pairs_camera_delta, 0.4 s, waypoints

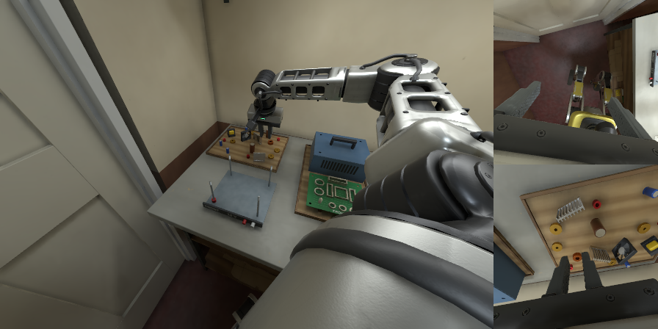R 73 -116 638, 11 49 86, -94 -22 25, 21. L -306 82 26, 0 74 67, 74 -45 50, 110. Base. Head -42 42. Camera 444, 0 -75 -67

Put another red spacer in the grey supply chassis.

R: position x=+69 y=-43 z=+90 rotation rx=+0.2 ry=+3.7 rz=+3.3 | L: position x=+0 y=+0 z=+0
